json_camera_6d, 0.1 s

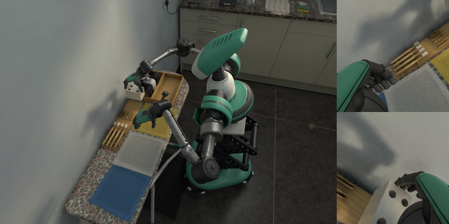R -222 -148 1405, 4 64 76, -95 -21 23, 96, tips 15 -7 124, 21 107 123, 4 107 124, -12 113 117, -28 102 103. L -115 67 1127, 4 64 77, 95 21 -22, 59, tips 15 -10 124, 21 -84 125, 4 -84 125, -12 -84 122, -28 -86 109. Base. Camera 1903, -5 -65 -76
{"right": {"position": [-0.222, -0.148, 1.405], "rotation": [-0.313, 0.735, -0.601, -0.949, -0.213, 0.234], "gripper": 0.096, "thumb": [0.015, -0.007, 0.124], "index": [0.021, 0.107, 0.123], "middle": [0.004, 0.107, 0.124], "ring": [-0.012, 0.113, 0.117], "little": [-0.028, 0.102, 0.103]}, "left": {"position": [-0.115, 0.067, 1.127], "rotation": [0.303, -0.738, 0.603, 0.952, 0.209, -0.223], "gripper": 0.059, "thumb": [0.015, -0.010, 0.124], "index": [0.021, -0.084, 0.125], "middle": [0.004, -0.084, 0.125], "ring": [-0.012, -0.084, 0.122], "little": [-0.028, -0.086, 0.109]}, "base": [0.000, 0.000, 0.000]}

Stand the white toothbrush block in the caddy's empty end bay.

{"right": {"position": [-0.214, -0.174, 1.384], "rotation": [-0.313, 0.737, -0.599, -0.949, -0.212, 0.235], "gripper": 0.084, "thumb": [0.015, 0.018, 0.126], "index": [0.020, 0.091, 0.127], "middle": [0.004, 0.100, 0.125], "ring": [-0.012, 0.113, 0.117], "little": [-0.028, 0.102, 0.104]}, "left": {"position": [-0.114, 0.066, 1.127], "rotation": [0.303, -0.738, 0.603, 0.952, 0.209, -0.223], "gripper": 0.060, "thumb": [0.015, -0.010, 0.124], "index": [0.021, -0.083, 0.125], "middle": [0.004, -0.084, 0.125], "ring": [-0.012, -0.084, 0.122], "little": [-0.028, -0.086, 0.109]}, "base": [0.000, 0.000, 0.000]}
